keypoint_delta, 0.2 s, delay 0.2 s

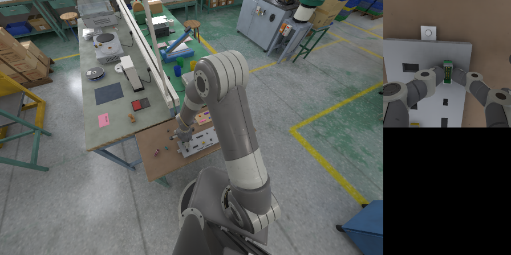R -52 839 364, -6 100 -4, -43 0 90, 8, tips 0 -16 175, 30 95 176, 0 15 178, -30 95 176. Base. Head 20 60. Camera 884, 0 87 50, 100 0 0

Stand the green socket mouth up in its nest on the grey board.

R491502496512501514519500501t500506498i500500500m500489496r500500500 B500500500
